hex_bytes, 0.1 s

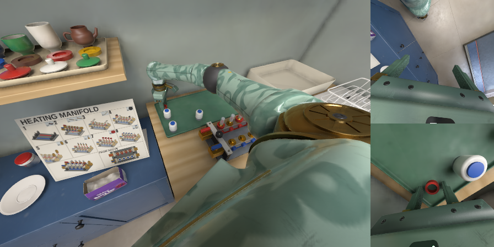R -122 489 543, 3 100 0, -13 1 -99, 46. L -446 286 -274, -1 100 0, -31 0 -95, 110. Base. Head -42 50. Camera 1409, 0 77 64, 100 0 0

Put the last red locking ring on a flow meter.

8007FF8007F48008009B0800800800800800800000800800800800800
